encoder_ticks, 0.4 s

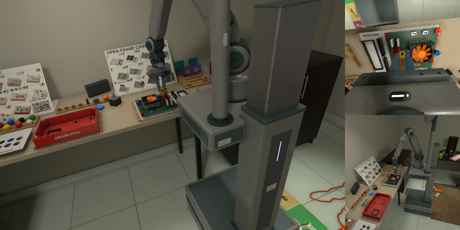R joints -53 23 -16 132 15 26 26, 347 249 123, 1 0 -100, 3 100 0, 16. Torso joints 538. Base. Camera -582 492 544, 81 -25 -52, -35 -93 -11
1449,2308,1867,3549,2224,2344,2344,16,538,0,0,2048

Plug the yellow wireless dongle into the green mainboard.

1308,2348,1860,3491,2242,2364,2468,0,538,0,0,2048
